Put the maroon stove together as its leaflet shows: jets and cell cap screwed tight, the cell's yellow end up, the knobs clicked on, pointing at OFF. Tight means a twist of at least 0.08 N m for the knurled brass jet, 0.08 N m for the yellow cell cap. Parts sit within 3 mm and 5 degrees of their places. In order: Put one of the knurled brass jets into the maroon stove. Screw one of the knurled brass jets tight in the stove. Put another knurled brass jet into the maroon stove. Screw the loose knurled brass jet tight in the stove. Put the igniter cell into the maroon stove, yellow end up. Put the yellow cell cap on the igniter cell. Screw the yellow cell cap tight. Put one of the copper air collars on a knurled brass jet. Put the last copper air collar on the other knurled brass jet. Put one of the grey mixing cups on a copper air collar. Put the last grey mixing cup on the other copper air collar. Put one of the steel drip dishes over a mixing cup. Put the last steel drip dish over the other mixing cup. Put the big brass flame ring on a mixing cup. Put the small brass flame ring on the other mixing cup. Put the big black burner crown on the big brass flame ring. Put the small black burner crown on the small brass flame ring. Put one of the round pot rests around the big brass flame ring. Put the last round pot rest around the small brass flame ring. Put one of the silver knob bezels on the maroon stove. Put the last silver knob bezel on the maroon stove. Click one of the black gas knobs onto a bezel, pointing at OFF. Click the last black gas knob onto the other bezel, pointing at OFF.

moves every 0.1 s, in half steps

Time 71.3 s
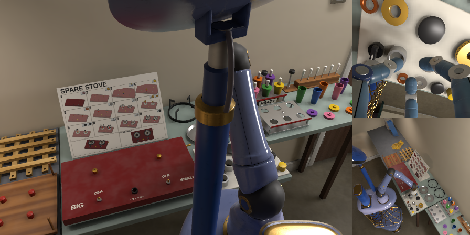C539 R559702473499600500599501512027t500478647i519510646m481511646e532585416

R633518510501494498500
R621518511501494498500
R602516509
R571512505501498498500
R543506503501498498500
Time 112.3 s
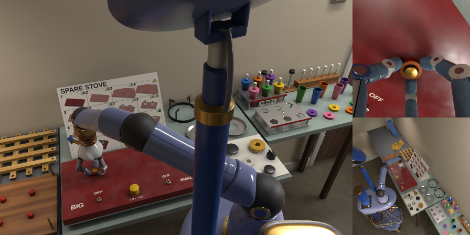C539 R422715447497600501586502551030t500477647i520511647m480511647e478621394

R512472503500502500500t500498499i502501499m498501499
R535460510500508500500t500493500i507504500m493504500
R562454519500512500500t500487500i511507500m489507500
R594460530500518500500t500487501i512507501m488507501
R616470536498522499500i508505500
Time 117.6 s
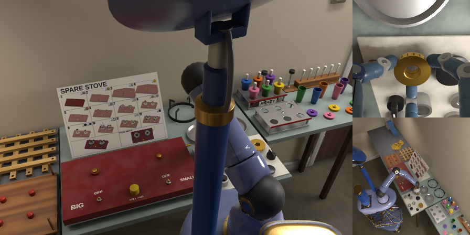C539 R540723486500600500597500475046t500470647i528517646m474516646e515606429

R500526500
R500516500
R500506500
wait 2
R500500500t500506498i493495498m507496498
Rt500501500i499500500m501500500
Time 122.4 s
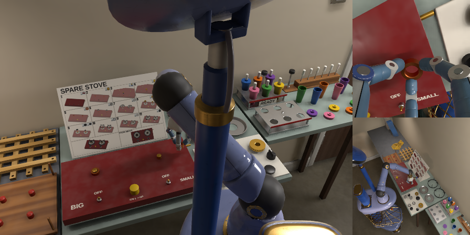C539 R499703470500600500584500445026t500481646i518511646m481511646e497597401

R397494470499448502500
R425500480499462502500
R457500488499478502500
R478500494499490502500
hold
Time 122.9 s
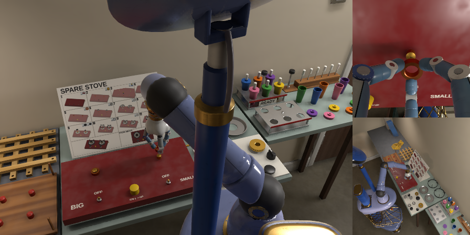C539 R482703465500600500596500472026t500481646i518511646m481511646e495598397

hold
R502500501
R502502501i487491493
R500514500
R499526502
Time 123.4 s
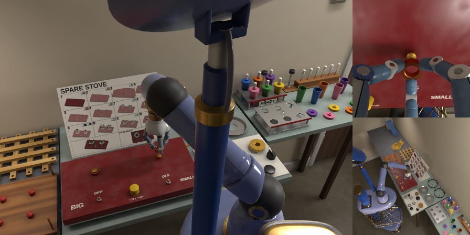C539 R482704465500600500596500472026t500481646i518511646m481511646e494598397

R499534502
R500534500
R500532500
R500526500
R500522500
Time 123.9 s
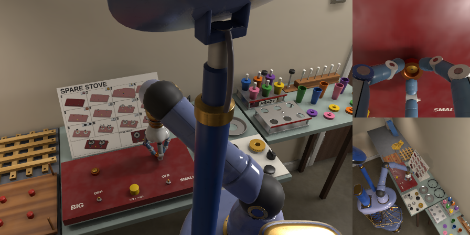C539 R482712466500600499596500472026t500481646i518511646m481511646e492602400

R501518498
R501510498e492508498
hold
R500500500
hold
Rt500508496i490493495m510494495
Rt500503499i497498499m504498499
R500500500500498500500t500499500i501500500m499500500
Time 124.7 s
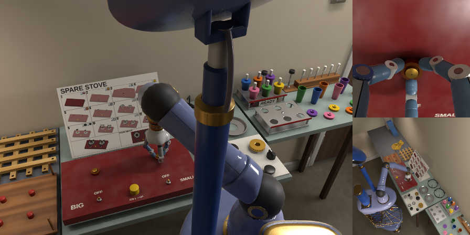C539 R482715465500600500596500472026t500480646i519511646m481511646e491604401

Rt500499500i501501500m499501500
R500496500500500500500t500498500i501501500m498501500
R500484500t500498500i502501500m498501500
R505470498t500494500i505503500m495503500
R527460491t500489500i509505500m491505500
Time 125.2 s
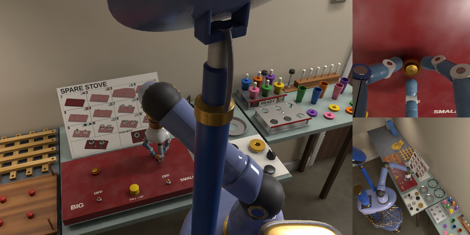C539 R482712465500600500596500473034t500476647i522513647m478513646e492602399

R554458479t500488500i510506500m490505500
R592470466i507504500m494503500
R616486456t500496500
R630502451
R632512450
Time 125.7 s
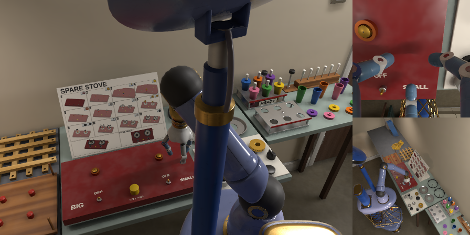C539 R506706457499600500596501472056t500464647i531518647m469518647e504589396

R632520450
R630524451e553478519
R616524456e549484523
R600522462500500500500e545490526
R573516473e533494523
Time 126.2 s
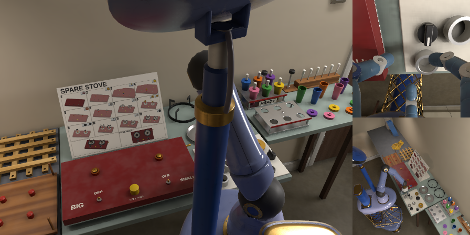C539 R537712445499600500596501472056t500464647i531518647m469518647e519582402

R546510482e521498517
R520506492e507500508
Re501500503
hold
hold
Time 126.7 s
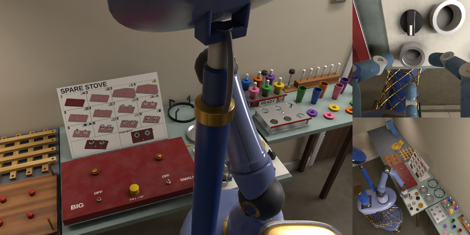C539 R543713443499600500596500472056t500464647i531518647m469518647e522582404

R502512501
R502526501501500498500
R502540501
R500546500t500503500i497498500m502499500
R500538500t500506500i495497500m504498500
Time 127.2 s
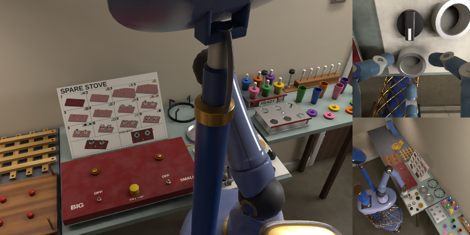C539 R544721443501600500596499472055t500465647i531518647m469518647e522586411

R500524500m504498500
R500510500t500506500i495497500m504498500
Rt500505500i495497500m504498500
R500500500t500501500i498499500m504498500
Ri500500499m504498500
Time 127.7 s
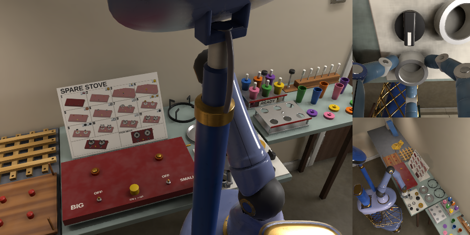C539 R544724443500600500596500472043t500471647i526515647m475515647e522588414

Rt500506498i494496497m504497498
Rt500511496i488493495m509495496
Rt500514495i484491494m513492494
hold
R500496500t500512496i486490494
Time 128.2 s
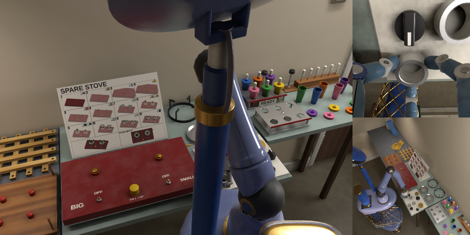C539 R544724443500600500596500472040t500473646i524515646m475514646e523588414

R500486500m513493495
R496470500
R478448500500496500500
R450432503500492500500
R414432503498486499500
